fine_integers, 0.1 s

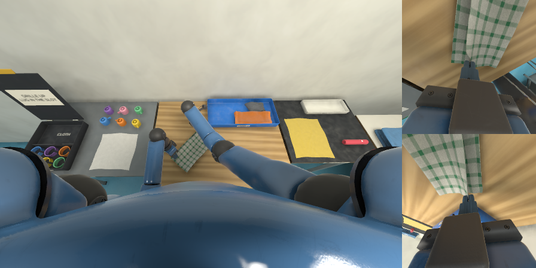R 547 -1 839, 0 -32 -95, 63 74 -25, 2. L 343 159 839, -15 -22 -96, -59 -76 27, 2. Base. Head 0 63. Camera 95 1 1627, 45 0 -89, 0 -100 0
54669,-75,83897,10015,28306,-4630,179,34342,15851,83854,27241,-9342,-1080,180,0,0,0,-15,10993

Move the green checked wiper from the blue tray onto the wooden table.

54878,142,83360,9995,28186,-4697,0,34572,16158,83322,27213,-9317,-1201,0,-9,-3,-2,-40,10971
